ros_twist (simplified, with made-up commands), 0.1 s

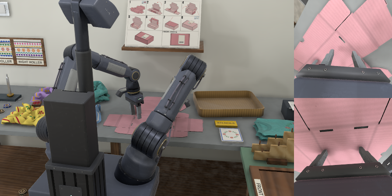R 510 -170 17, -3 37 -93, -100 -8 0, 100. L 481 -38 50, 1 -8 -100, 70 71 -5, 56. Base. Camera -1016 -443 801, 90 21 -39, 22 -98 -1

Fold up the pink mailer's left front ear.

right_twist: {linear: {x: 0.000, y: 0.000, z: 0.000}, angular: {x: 0.00, y: 0.00, z: 0.00}}
right_gripper: {position: 0.100}
left_twist: {linear: {x: -0.124, y: 0.090, z: -0.002}, angular: {x: 0.07, y: 0.06, z: 1.09}}
left_gripper: {position: 0.056}
cmd_vel: {linear: {x: 0.000, y: 0.000}, angular: {z: 0.00}}
